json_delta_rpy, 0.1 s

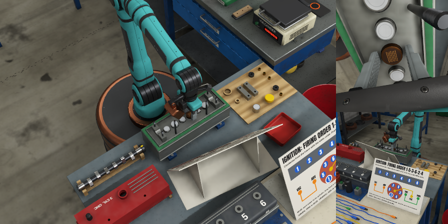R 514 -62 114, 0 0 -100, 100 -4 0, 42. Camera 1324 -681 1553, -49 31 -81, 61 79 -7

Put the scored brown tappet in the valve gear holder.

{"arm": {"grip": 0.02}}
